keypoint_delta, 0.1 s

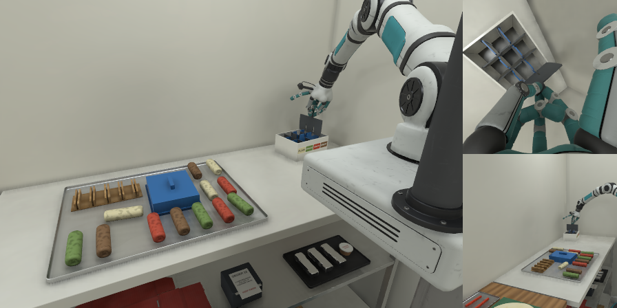R 370 330 1260, -19 92 35, 86 -2 52, 1, tips 0 -6 146, 111 -36 130, 6 8 147, -6 8 147, 20 6 93. Base. Camera 1375, 0 39 92, 100 0 0

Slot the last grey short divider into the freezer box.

R501515499503500503495501499t500512493i500500500m491491492r510490492l500500500 B500500500
